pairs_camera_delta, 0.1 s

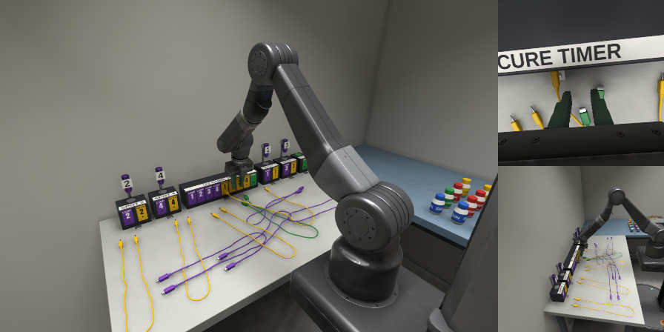R -51 82 1081, -9 83 56, 85 -22 47, 27. Base. Camera 585, -2 -91 -40

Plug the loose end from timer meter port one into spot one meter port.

position x=+47 y=-7 z=+20 rotation rx=-0.1 ry=+1.5 rz=+0.4 | base forward=+0 left=+0 turn_left=+0.0
